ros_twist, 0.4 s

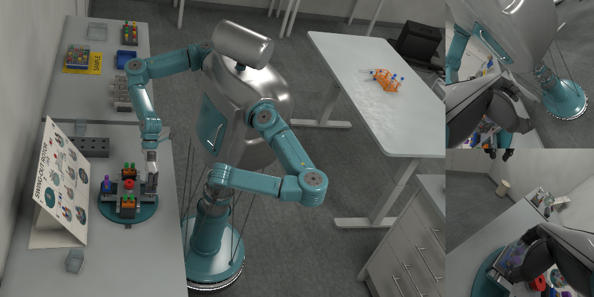R 390 75 118, 1 -1 -100, 33 94 0, 55, tips 15 12 124, 21 82 125, 4 82 125. L 239 275 204, 0 0 -100, 36 93 0, 53, tips 15 -13 124, 21 -81 125, 4 -81 125. Base. Camera 893 1138 1329, -46 -61 -64, -87 47 18

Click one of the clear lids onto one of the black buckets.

right_twist: {linear: {x: 0.001, y: 0.000, z: -0.014}, angular: {x: 0.00, y: 0.00, z: 0.00}}
right_gripper: {position: 0.040}
right_thumb: {thumb_x: 0.000, thumb_y: 0.000, thumb_z: 0.000}
right_index: {index_x: 0.000, index_y: 0.000, index_z: 0.000}
right_middle: {middle_x: 0.000, middle_y: 0.000, middle_z: 0.000}
left_twist: {linear: {x: 0.000, y: 0.000, z: 0.000}, angular: {x: 0.00, y: 0.00, z: 0.00}}
left_gripper: {position: 0.053}
left_thumb: {thumb_x: 0.000, thumb_y: 0.000, thumb_z: 0.000}
left_index: {index_x: 0.000, index_y: 0.000, index_z: 0.000}
left_middle: {middle_x: 0.000, middle_y: 0.000, middle_z: 0.000}
cmd_vel: {linear: {x: 0.000, y: 0.000}, angular: {z: 0.000}}
